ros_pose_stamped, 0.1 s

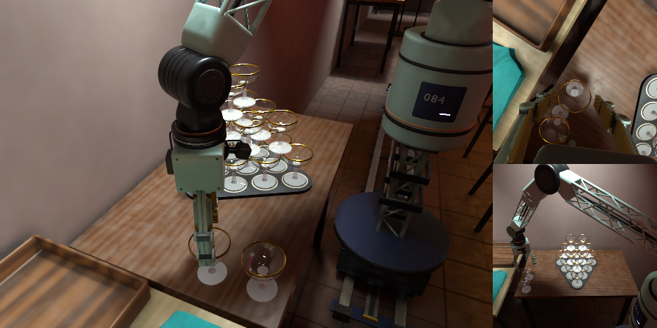R 845 -431 123, 0 0 -100, -91 -42 0, 106. Base. Camera 1268 -163 647, -75 -33 -57, -40 92 0
pose: {position: {x: 0.8449, y: -0.4308, z: 0.1231}, orientation: {x: 0.843, y: -0.538, z: -0.001, w: 0.002}}
gripper: {position: 0.1059}
base: {forward: 0.0000, left: 0.0000, turn_left: 0.000}

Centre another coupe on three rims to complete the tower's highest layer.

pose: {position: {x: 0.8449, y: -0.4308, z: 0.1051}, orientation: {x: 0.843, y: -0.538, z: 0.001, w: 0.001}}
base: {forward: -0.0002, left: 0.0000, turn_left: 0.000}
